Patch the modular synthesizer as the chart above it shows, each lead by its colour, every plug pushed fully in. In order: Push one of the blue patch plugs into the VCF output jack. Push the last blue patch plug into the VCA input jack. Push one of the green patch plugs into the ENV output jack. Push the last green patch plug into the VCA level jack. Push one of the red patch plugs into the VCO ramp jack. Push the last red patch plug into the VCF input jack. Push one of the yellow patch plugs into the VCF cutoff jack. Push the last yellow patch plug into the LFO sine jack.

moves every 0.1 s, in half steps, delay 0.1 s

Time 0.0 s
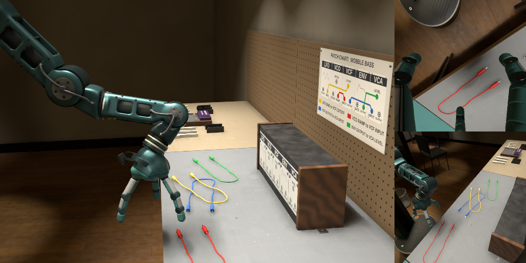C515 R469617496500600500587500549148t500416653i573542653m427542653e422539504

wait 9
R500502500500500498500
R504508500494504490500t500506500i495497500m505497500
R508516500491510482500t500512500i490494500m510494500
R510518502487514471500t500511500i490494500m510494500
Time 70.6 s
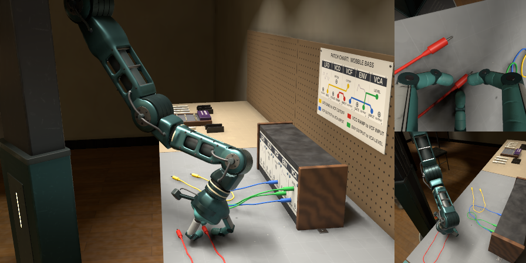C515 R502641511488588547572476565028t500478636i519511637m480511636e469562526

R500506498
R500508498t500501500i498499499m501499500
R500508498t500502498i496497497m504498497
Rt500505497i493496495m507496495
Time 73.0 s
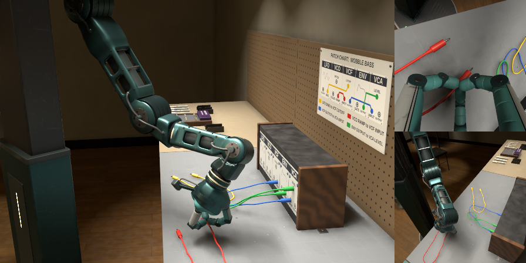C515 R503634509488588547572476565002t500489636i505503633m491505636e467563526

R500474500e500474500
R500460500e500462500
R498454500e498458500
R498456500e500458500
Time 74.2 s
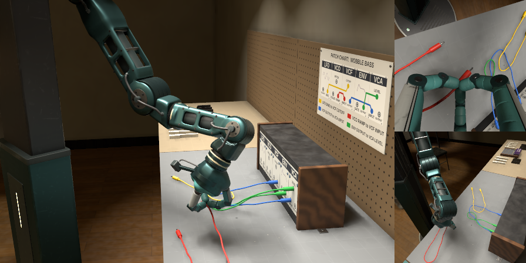C515 R503621509488588547572475564002t500489636i505503633m491505636e467550526

R517518527489524478500
R516512537483528471500
R516504551479532465500
R517500565480536459500t500505497i497498499m506497496
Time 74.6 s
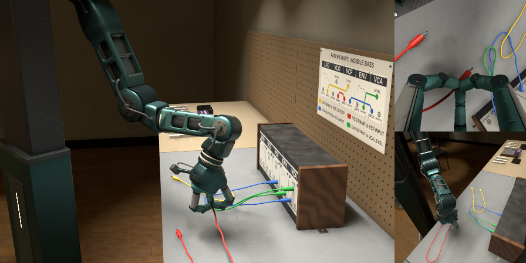C515 R507625516513592538578467553002t500489636i505503633m491505636e459556533

R521498575484538457500i496498498m507496495
R528498583492538456500t500506496i495497497m508495494
R536500594502540456500
R540502604510542458500t500507496
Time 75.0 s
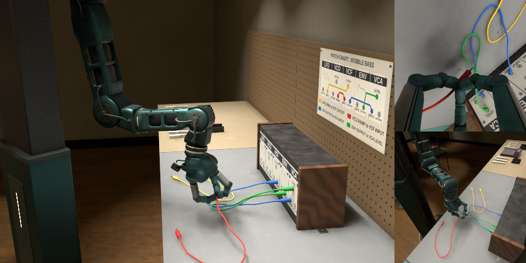C515 R514625532549585520577447535002t500489636i505503633m491505636e438563546

R545504612520544465500i495497497
R549506614529546473500
R551508610535546481500
R551508606537546488500
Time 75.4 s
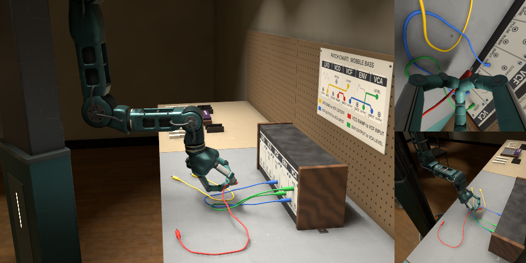C515 R524625556572568510569427500001t500490637i505503634m491505636e429564550

R552508598538546496500
R550508588538546502500
R551506578536548504500
R547506568536546508500
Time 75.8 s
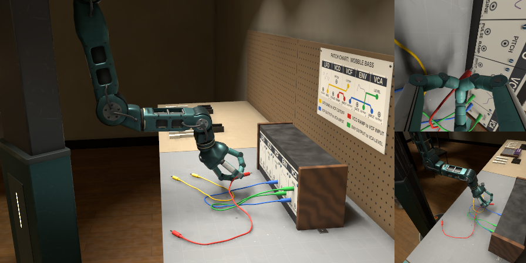C515 R535627576576565501559431458001t500490637i505503634m491505636e437564552

R542506552532542509500
R536504536526538509500
R527504523520530509500
R519502513514520507500t500505497i497498499m506496496
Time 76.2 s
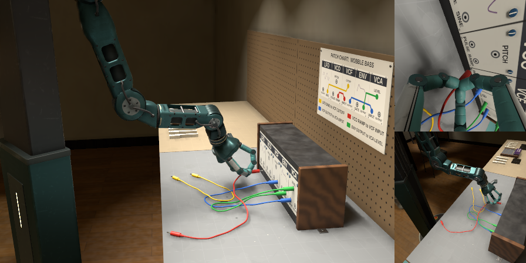C515 R543628586571570492545447428001t500490637i505503634m491505636e448561557

R510500504508510502500
Ri497498498
R500500500m507496495
hold
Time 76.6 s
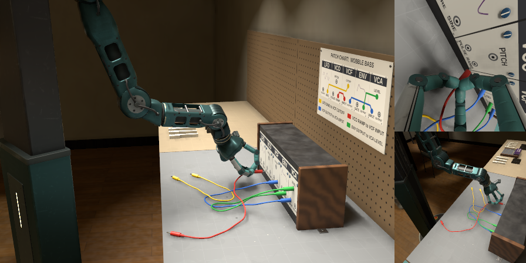C515 R545628587569572491540451423001t500490637i505503634m491505637e452560558

R502500500
R508502500500500498500
R514502499500500496500
R514504499
R512504497
